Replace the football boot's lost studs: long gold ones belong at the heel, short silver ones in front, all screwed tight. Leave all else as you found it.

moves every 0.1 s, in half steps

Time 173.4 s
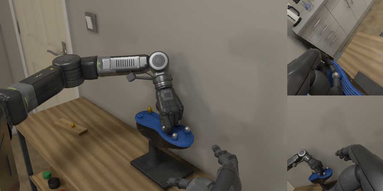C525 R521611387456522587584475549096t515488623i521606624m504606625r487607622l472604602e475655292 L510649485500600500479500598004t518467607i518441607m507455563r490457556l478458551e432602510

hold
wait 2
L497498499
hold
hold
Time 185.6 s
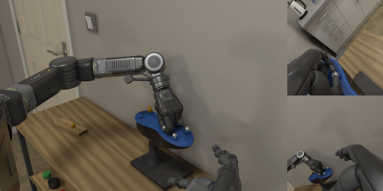C525 R521611387456522587584475549096t515488623i521606624m504606625r487607622l472604602e475655292 L510649486501600500471500596004t518466606i518440607m507455563r490457556l478458551e429605511

L497498497501526502500
hold
L497498499502500499500
Li500503499
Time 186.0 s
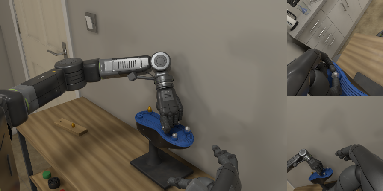C525 R521611387456522587584475549096t515488623i521606624m504606625r487607622l472604602e475655292 L510649485500600499482501598004t517467606i518440607m507455563r490457556l478458551e433605510

Lt501497499i500502499
L497498499502498499500t500499500i500501500
L497498499500492500500t500501500i500499500e497492503
L497494499500482500500t500502500i500498500
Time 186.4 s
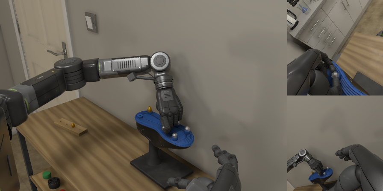C525 R521611387456522587584475549096t515488623i521606624m504606625r487607622l472604602e475655292 L510649485500600500480500598005t517467606i518440607m507455563r490457556l478458551e432604510

L498492501500464500500t500503501i500498500
L498492501502430499500t500503501i500497500
L496496501502404499500t500502500m500500502r500501501l500501501
L496496501499398498500m500501506r500501502e425486527
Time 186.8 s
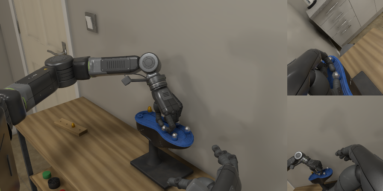C525 R521611387456522587584475549096t515488623i521606624m504606625r487607622l472604602e475655292 L510649486499600501442499581010t517471607i518436607m507455563r490457556l478459551e422603514

L498496501499402498500t500501499i499499500m500502507r500502506l501502505
L497496499499406498500m500501507r500501504l501501504
L497496499499410498500m499500506r500503504l501502504
L497496499499412498500r500502503l500501504
